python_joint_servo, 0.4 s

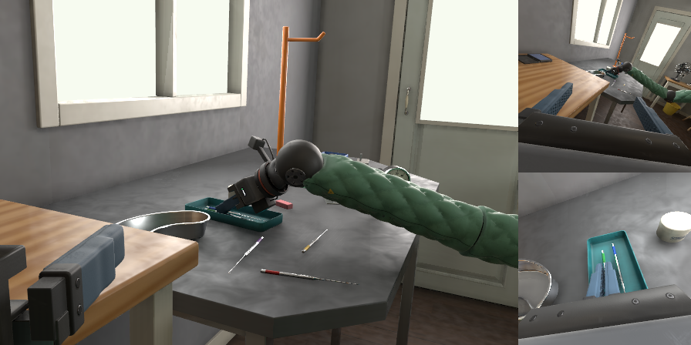R joints 35 38 -22 89 -162 60 32, 989 -481 23, 80 -17 -57, -20 -98 0, 4. L joints 31 -3 20 107 75 -99 137, 797 208 207, 35 -93 -8, -93 -35 5, 110. Torso joints 603. Camera 582 379 305, 35 -91 -21, -93 -37 4
right.servo_j([0.603, 0.655, -0.379, 1.548, -2.823, 1.045, 0.557])
right.gripper.move(0.004)
left.servo_j([0.537, -0.049, 0.357, 1.874, 1.312, -1.732, 2.387])
left.gripper.move(0.110)
torso.move(0.603)

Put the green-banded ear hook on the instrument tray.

right.servo_j([0.601, 0.654, -0.379, 1.545, -2.825, 1.042, 0.558])
right.gripper.move(0.015)
